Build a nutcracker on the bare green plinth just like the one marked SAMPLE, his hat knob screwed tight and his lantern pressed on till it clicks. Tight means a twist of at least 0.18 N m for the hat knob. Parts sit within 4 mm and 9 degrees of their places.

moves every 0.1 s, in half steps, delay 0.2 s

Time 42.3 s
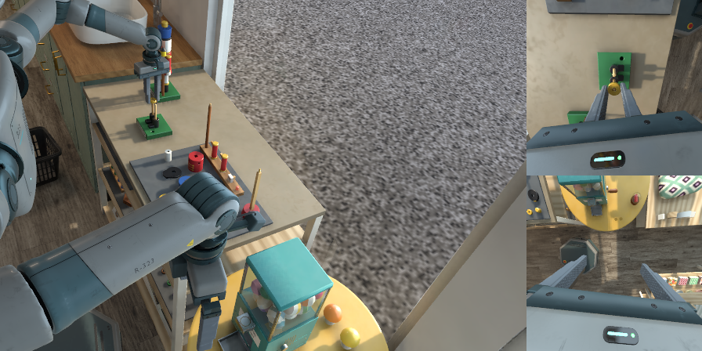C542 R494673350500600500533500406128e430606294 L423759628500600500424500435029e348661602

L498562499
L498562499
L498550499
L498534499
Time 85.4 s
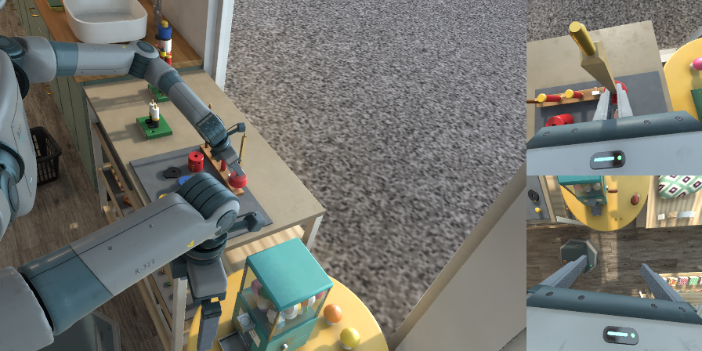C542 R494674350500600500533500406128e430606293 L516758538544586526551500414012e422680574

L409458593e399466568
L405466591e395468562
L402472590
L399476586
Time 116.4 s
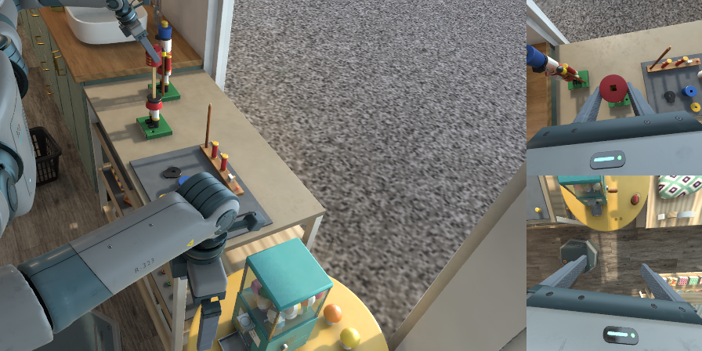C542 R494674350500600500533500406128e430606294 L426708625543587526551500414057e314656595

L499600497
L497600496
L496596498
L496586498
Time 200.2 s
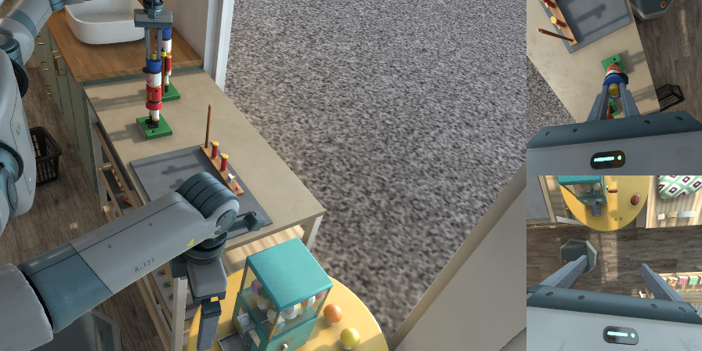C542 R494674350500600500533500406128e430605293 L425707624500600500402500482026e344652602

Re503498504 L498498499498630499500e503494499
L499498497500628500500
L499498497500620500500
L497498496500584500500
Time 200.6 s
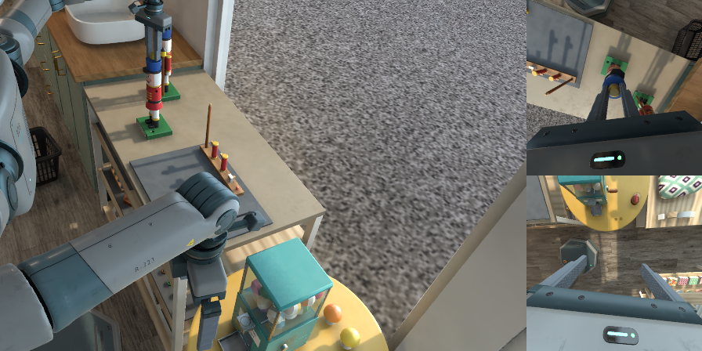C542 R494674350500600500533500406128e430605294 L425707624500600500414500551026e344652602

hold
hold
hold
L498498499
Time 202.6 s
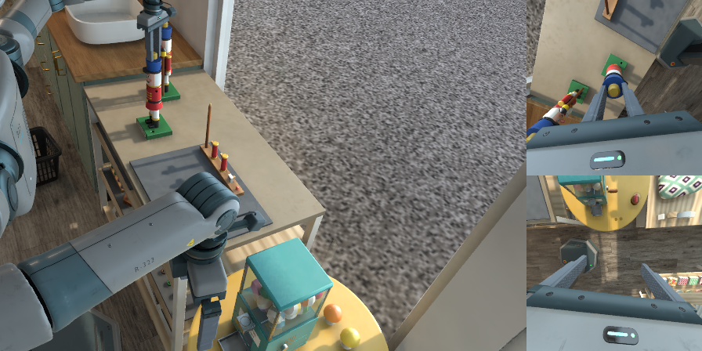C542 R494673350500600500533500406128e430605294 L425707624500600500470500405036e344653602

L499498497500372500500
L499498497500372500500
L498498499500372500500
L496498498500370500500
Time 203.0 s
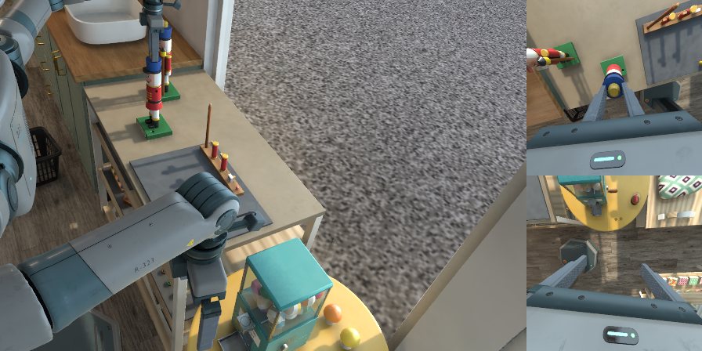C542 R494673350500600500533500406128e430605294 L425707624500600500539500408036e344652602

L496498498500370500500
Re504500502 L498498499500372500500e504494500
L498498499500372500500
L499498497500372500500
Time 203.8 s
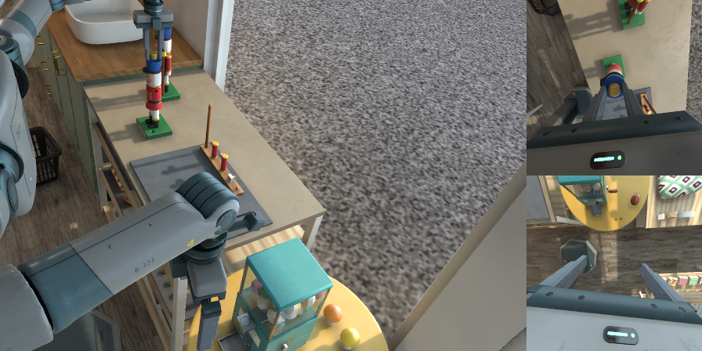C542 R494674350500600500533500406128e430606294 L425707624500600500585500553036e344652602

L496498498500378500500
L498498499500416500500e501496498
hold
hold
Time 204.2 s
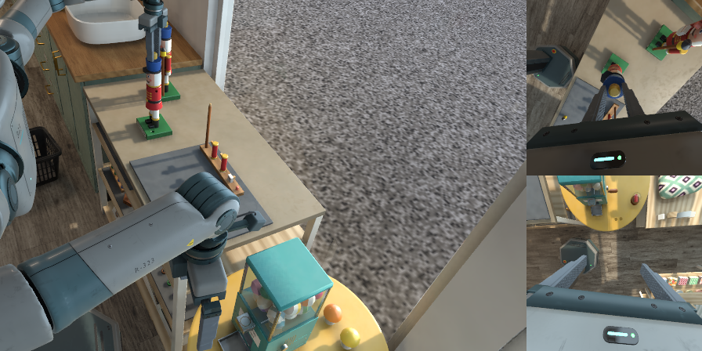C542 R494673350500600500533500406128e430606294 L425707624499600500531501595036e344653602

L499498497500498500485
hold
hold
hold
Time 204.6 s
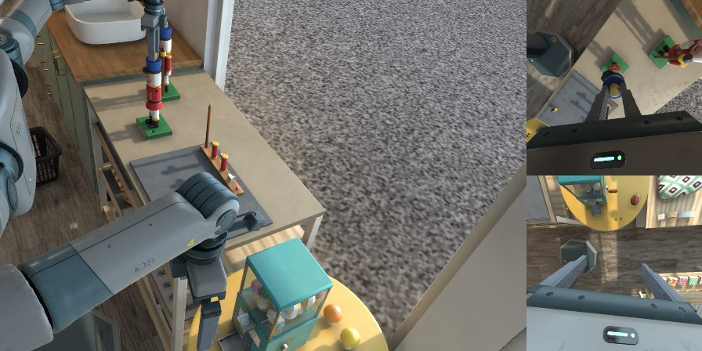C542 R494674350500600500533500406128e430605293 L425707624500600499513501599026e344652602

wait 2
L496498498501546498500
L496498498501590498500
L496498498501620498500
L498498499500626500500
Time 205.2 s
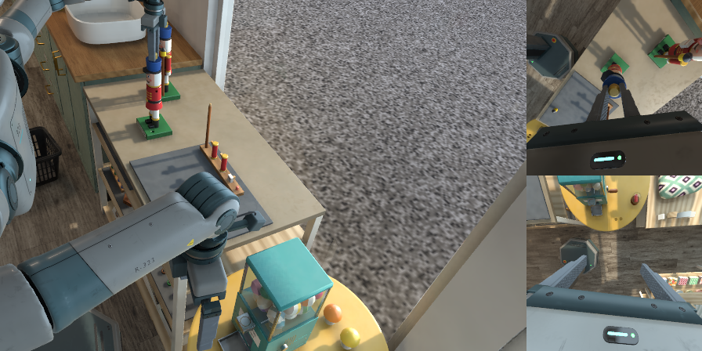C542 R494673350500600500533500406128e430605293 L426707624499600499515501599026e344652602

L498498499500628500500
Re503498504 L499498497500630500500e504496500
L499498497500630500500
L499498497500630500500
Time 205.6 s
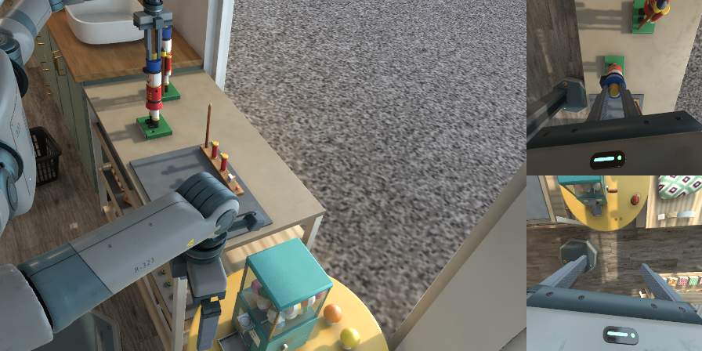C542 R494673350500600500533500406128e430605293 L425708624500600500577500564026e344653602

L499498497498628499500
L498498499498628499500
L498498499498628499500
L499498497500630500500
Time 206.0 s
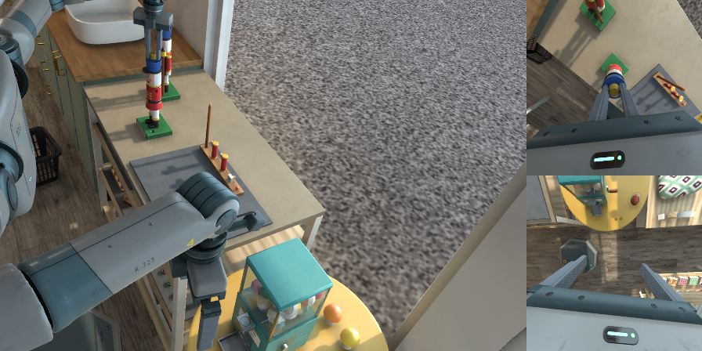C542 R494673350500600500533500406128e430605294 L425708624499600500597501478026e344652602

Re503498504 L499498497501630498500e502496501
L497498496501628498500
L496498498498628499500
L496498498498628499500
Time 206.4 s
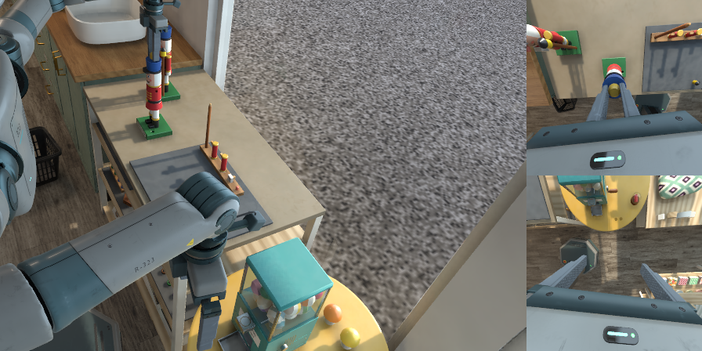C542 R494673350500600500533500406128e430605294 L425708624499600500551500414026e344652602

L499498497500630500500
L499498497500630500500
L499498497500628500500
Re504500502 L499498497500628500500e504494500
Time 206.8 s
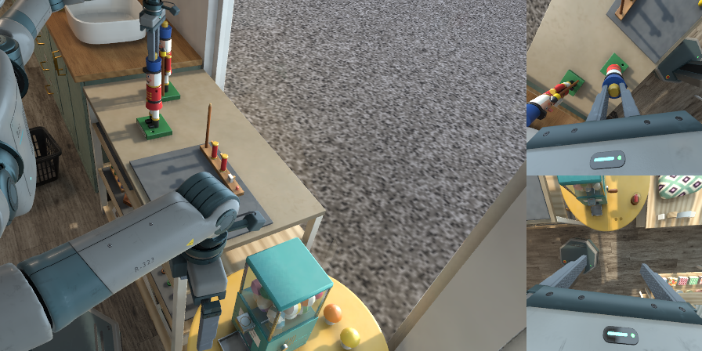C542 R494673350500600500533500406128e430605294 L425708624500600500472500404026e344652602

L497498496498628499500
L496498498498630499500
L496498498498630499500
L498498499500628500500
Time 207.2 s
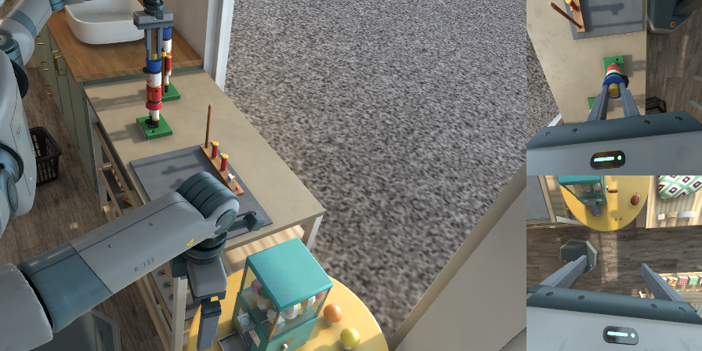C542 R494673350500600500533500406128e430606294 L426708624500600500411500454026e344652602

L499498497500628500500
L499498497500628500500
L499498497500630500500
Re504500502 L498498499498622499500e502494501
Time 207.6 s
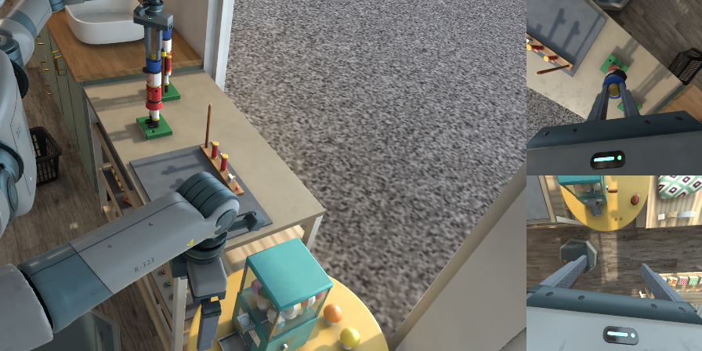C542 R494673350500600500533500406128e430606294 L425708624499600500406500533026e344652602

L498498499498584499500
hold
hold
hold
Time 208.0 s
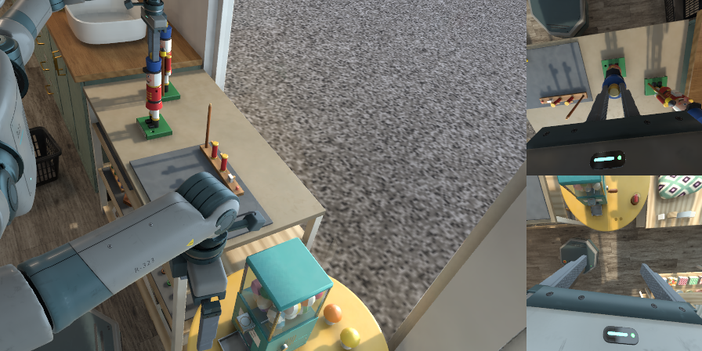C542 R494673350500600500533500406128e430606294 L425708624499600500451500587026e344652602

hold
L497498496501456498510
L497498496501410498500
L497498496500380500500
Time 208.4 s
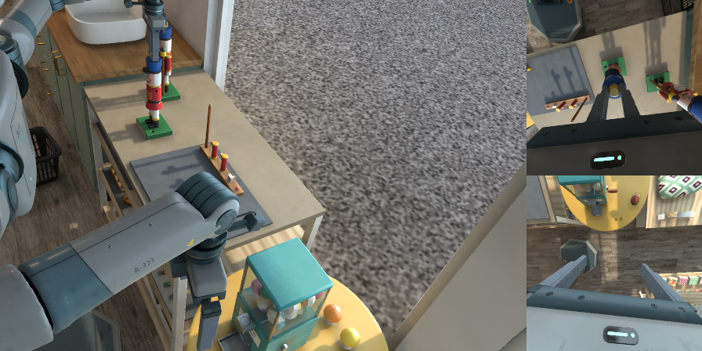C542 R494673350500600500533500406128e430606294 L425708625499600500456500590026e344652602

L498496499500374500500
L498498499500372500500
L498498499500372500500
L496498498500372500500
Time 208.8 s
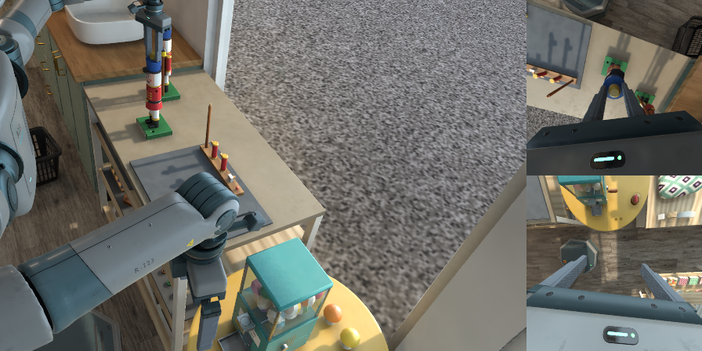C542 R494673350500600500533500406128e430606294 L425708624500600500411500545036e344652602

Re504500502 L498498499500372500500e504494500
L498498499500372500500
L499496497500372500500
L497498496500372500500
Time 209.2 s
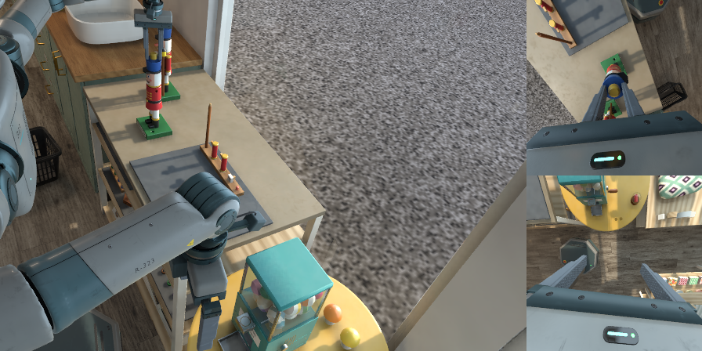C542 R494673350500600500533500406128e430606294 L425708624500600500406500467036e344652602

L496498498500372500500
L498498499500372500500
L498498499499372502500
L498498499499372502500
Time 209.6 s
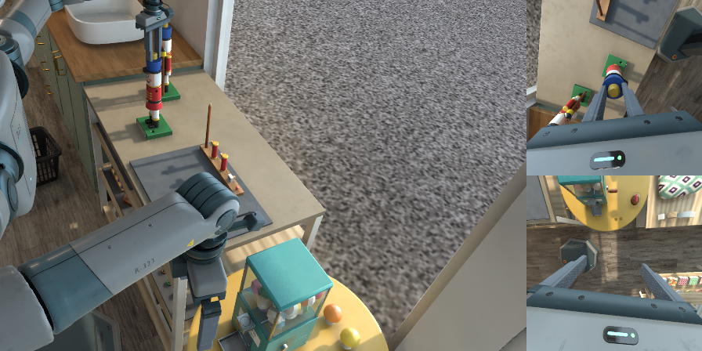C542 R494674350500600500533500406128e430606293 L425708624500600500459500409036e344652602

L498498499500372500500e504496500
L499498497502372501500
L497498496500372500500
L497498496500372500500
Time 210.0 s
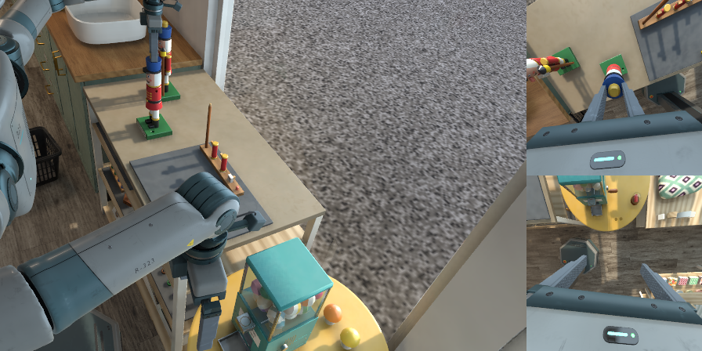C542 R494673350500600500533500406128e430606293 L425708624500600500538500407036e344653602

L498498499500372500500
L498498499500372500500
Re503498504 L498498499500378500500e503494499
L498498499500416500500
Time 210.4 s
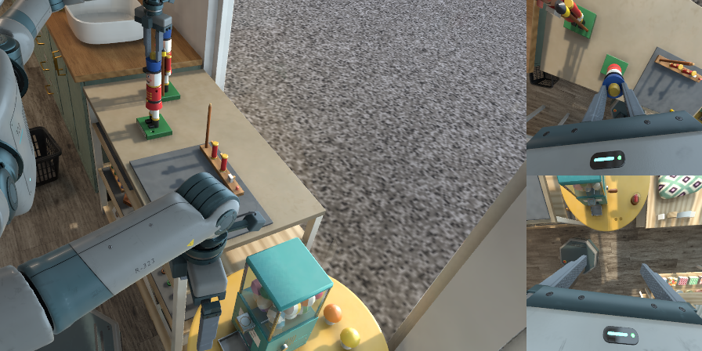C542 R494674350500600500533500406128e430606293 L425708624500600500593500464036e344653602

L498496499500458500500
hold
L496498498500498500464
hold
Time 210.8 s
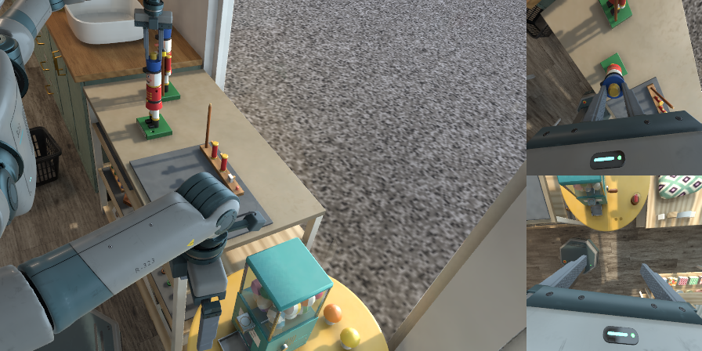C542 R494674350500600500533500406128e430606293 L426708624500600500598500518036e344652602

hold
hold
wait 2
L498498499500544500500
L498498499500586500500
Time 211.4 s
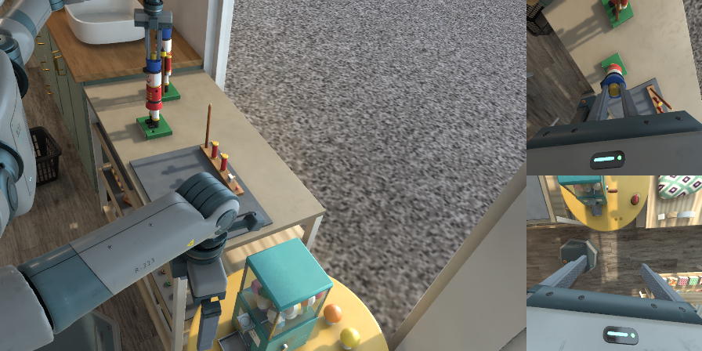C542 R494673350500600500533500406128e430606293 L425708624500600500598500521026e344652602

L499498497500614500500
L499498497500620500500
L499498497500622500500
L498498499498622499500
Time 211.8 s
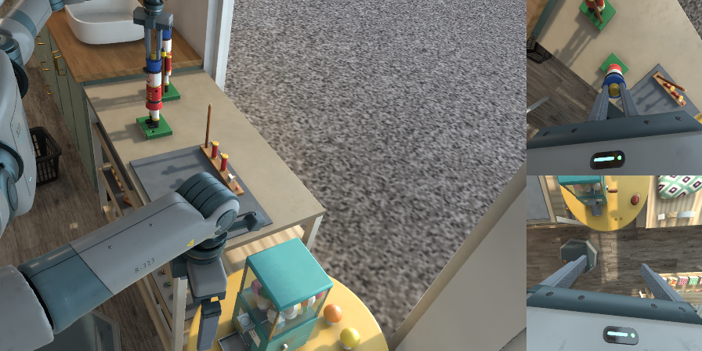C542 R494674350500600500533500406128e430606293 L425708624499600500598500479026e344652602

L498498499498622499500
L497498496498622499500
Re503498504 L497498496500622500500e500494500
L497498496498622499500
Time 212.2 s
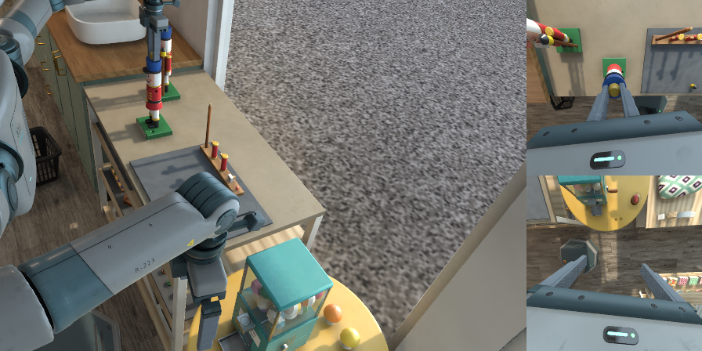C542 R494673350500600500533500406128e430606293 L425708625499600500555500417026e344653602

L499498497498622499500
L499498497498622499500
L499498497498622499500
L497498496498622499500
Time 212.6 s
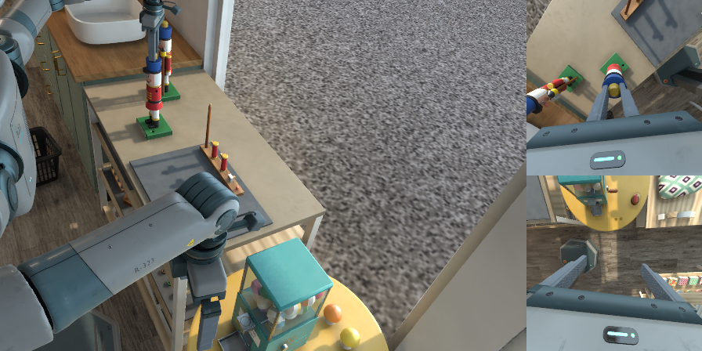C542 R494674350500600500533500406128e430606294 L425708624499600500482500402026e344652602

L497498496498622499500
L497498496498622499500
Re504500502 L499500497500622500500e504496500
L499500497500614500500
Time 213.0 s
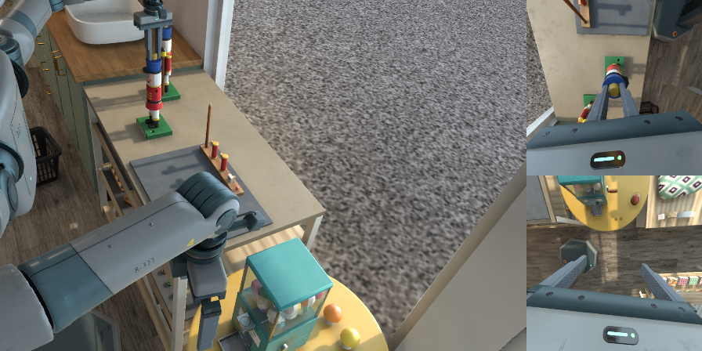C542 R494673350500600500533500406128e430606294 L425708624500600500424500434026e344653602

L499500497500580500500
hold
hold
L496500498500504500500
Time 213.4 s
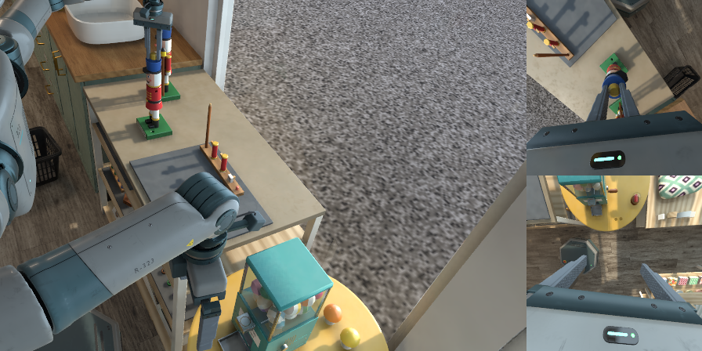C542 R494673350500600500533500406128e430606293 L425708624500600500400500506026e344652602

hold
hold
hold
L498500499500500500521
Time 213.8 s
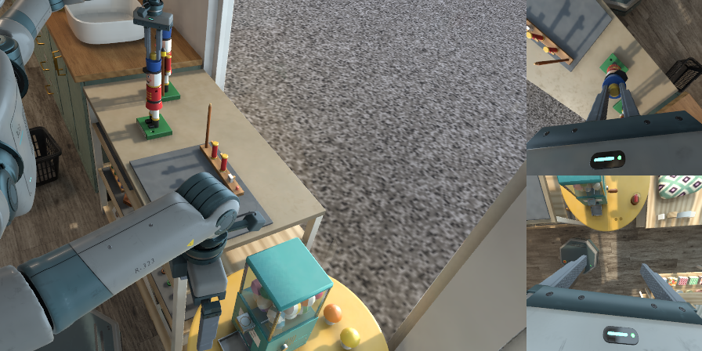C542 R494674350500600500533500406128e430606293 L425708624500600500401500511026e344652602

hold
hold
hold
L496496498500494500500
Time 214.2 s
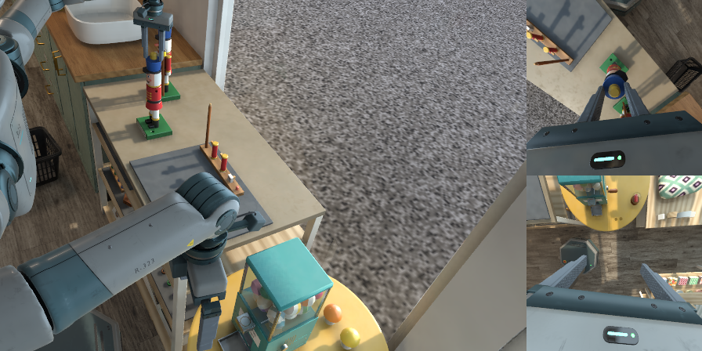C542 R494674350500600500533500406128e430606293 L426708624500600500401500511047e344652602

L497496496500456500500
L497496496500412500500
L498498499500382500500
L498498499500372500500
L498498499500370500500
